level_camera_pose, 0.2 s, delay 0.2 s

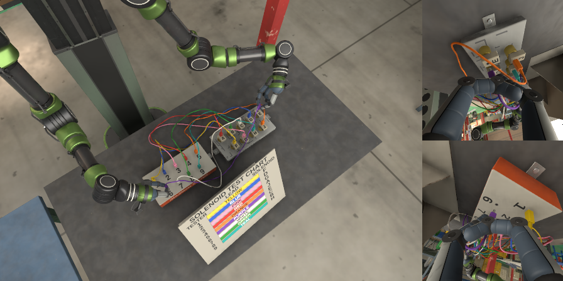R -173 1057 225, 46 84 30, -85 32 42, 0, tips 0 -14 145, 12 -21 98, -12 6 143. L 235 1052 597, -41 80 -44, 30 -33 -89, 0, tips 0 13 145, 12 22 98, -12 -7 143. Base. Camera 1979, 1 93 38, 100 -1 0
R457764306546584530415532542000t500500500i500500500m500500500 L559763399459580456530467411000t500500500i500500500m500500500 B500500500

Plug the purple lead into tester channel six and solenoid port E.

R457766307546583530415532542000t500514494i500500501m500484491 L558764399459580456531466411000t500488495i500500499m500517491
